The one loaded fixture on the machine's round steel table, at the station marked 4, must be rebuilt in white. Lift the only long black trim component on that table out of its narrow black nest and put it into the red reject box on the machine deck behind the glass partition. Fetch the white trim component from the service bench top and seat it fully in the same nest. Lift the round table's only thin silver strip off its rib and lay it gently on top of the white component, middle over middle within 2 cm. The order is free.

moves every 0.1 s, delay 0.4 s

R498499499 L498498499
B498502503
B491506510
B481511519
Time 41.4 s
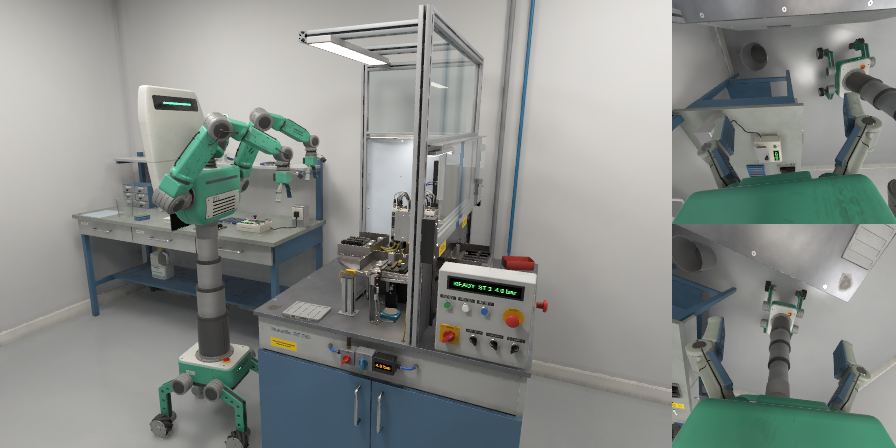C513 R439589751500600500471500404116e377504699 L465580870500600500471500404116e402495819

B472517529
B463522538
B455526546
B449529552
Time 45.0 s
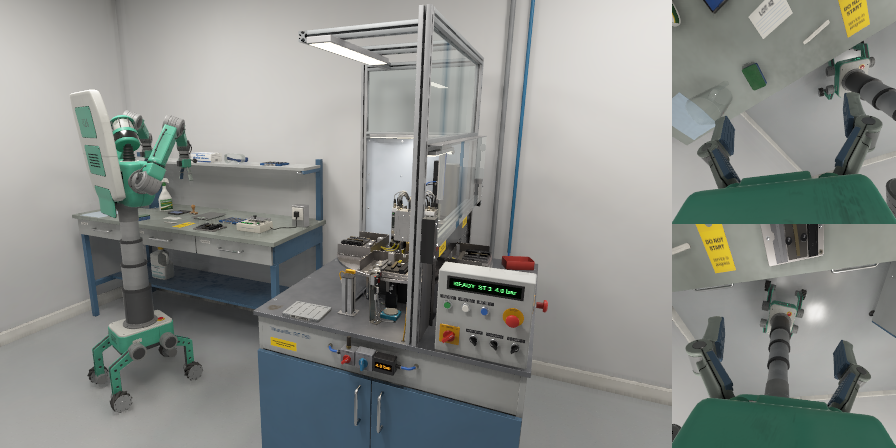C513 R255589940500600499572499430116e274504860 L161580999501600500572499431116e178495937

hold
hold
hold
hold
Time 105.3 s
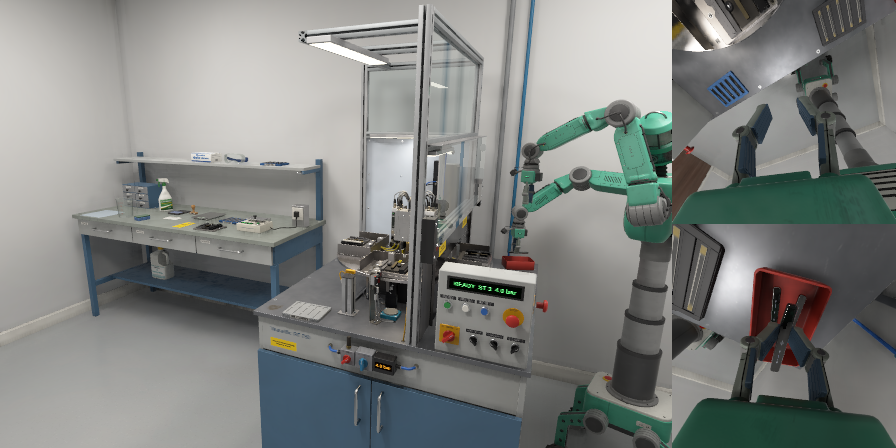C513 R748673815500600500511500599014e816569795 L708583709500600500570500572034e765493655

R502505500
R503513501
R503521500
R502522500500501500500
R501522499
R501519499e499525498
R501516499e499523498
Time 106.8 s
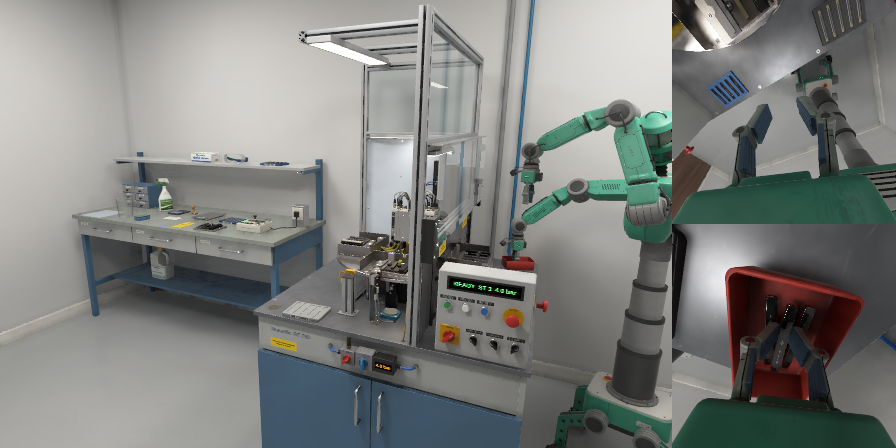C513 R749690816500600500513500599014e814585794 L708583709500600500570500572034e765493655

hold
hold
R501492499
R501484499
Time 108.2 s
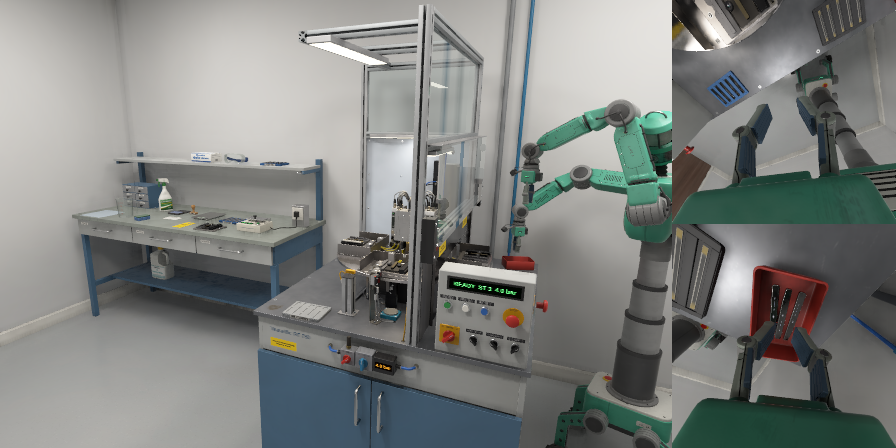C513 R749666816500600500513500599023e818563796 L708583709500600500570500572034e765493655

hold
hold
R501498499
hold
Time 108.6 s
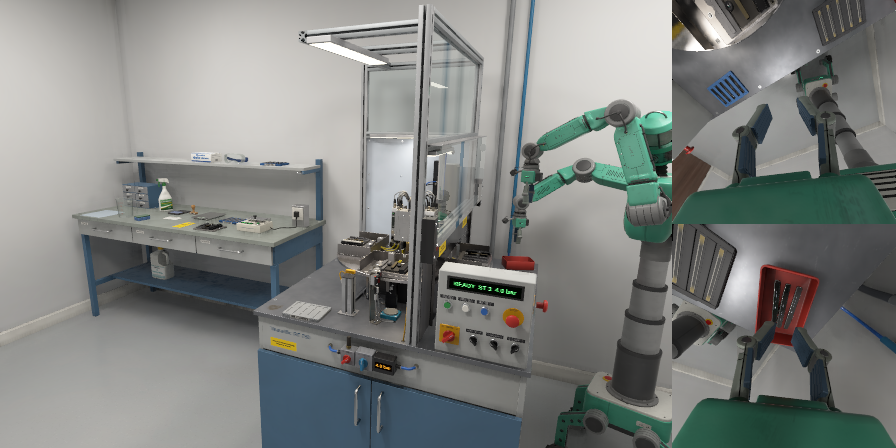C513 R749658816500600500513500599023e820560797 L708583709500600500570500572034e765493655

hold
hold
hold
hold
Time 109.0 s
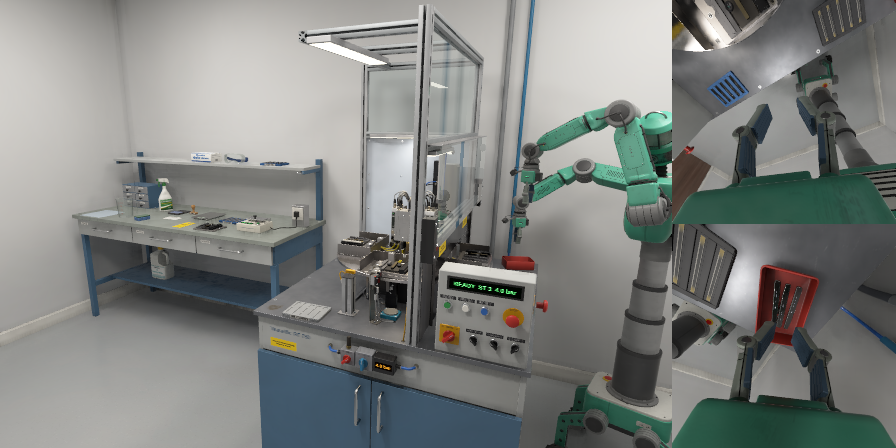C513 R749658816500600500513500599023e820559797 L708583709500600500570500572034e765493655

hold
hold
hold
hold
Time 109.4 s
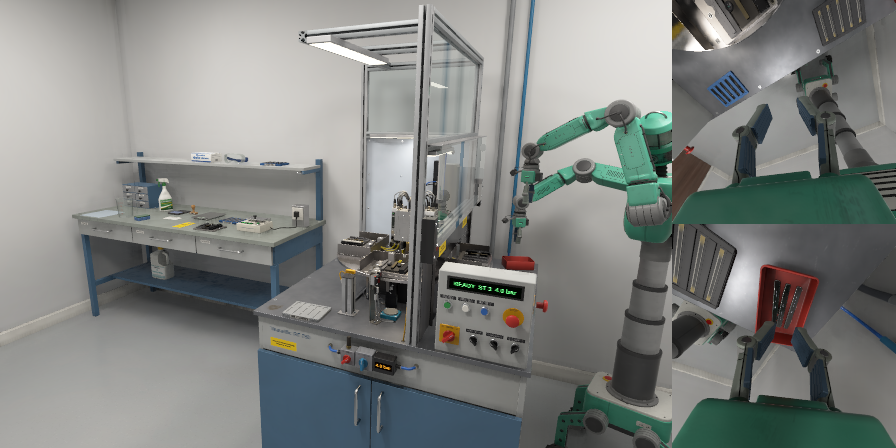C513 R749658816500600500513500599023e820559797 L708583709500600500570500572034e765493655

done
